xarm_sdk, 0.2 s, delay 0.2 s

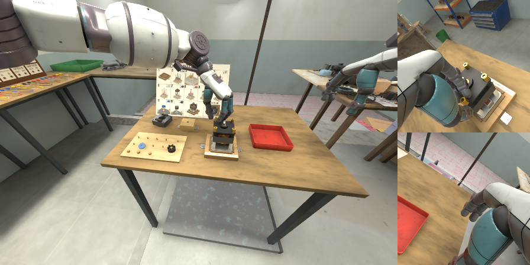R 728 -449 219, -1 0 -100, 100 -5 -1, 90, tips 22 3 153, 34 113 155, 9 113 154. L 733 -26 139, -1 2 -100, 45 89 2, 16, tips 21 -40 154, 33 -76 155, 9 -76 155. Base. Head 4 38. Camera 266 7 419, 79 6 -61, 7 -100 0
right.set_servo_cartesian([727.7, -448.9, 218.7, -179.5, 0.0, 87.0])
right.set_gripper_position(641)
right.move_thumb(21.6, 2.9, 153.3)
right.move_index(33.9, 113.2, 154.7)
right.move_middle(9.4, 112.9, 154.3)
left.set_servo_cartesian([733.4, -26.0, 138.9, 178.9, -0.9, 153.1])
left.set_gripper_position(112)
left.move_thumb(21.4, -39.9, 153.6)
left.move_index(33.5, -75.9, 154.6)
left.move_middle(9.3, -76.1, 154.7)
base.move(0.0, 0.0, 0.0)
head.move(4.3, 37.9)

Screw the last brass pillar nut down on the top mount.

right.set_servo_cartesian([726.6, -449.0, 219.4, -179.5, 0.1, 87.0])
right.set_gripper_position(644)
right.move_thumb(21.6, 2.5, 153.2)
right.move_index(33.8, 113.5, 154.7)
right.move_middle(9.4, 113.1, 154.3)
left.set_servo_cartesian([729.2, -26.1, 140.3, 179.8, -0.2, 198.0])
left.set_gripper_position(115)
left.move_thumb(21.4, -40.0, 153.6)
left.move_index(34.0, -76.2, 155.1)
left.move_middle(9.0, -76.8, 154.9)
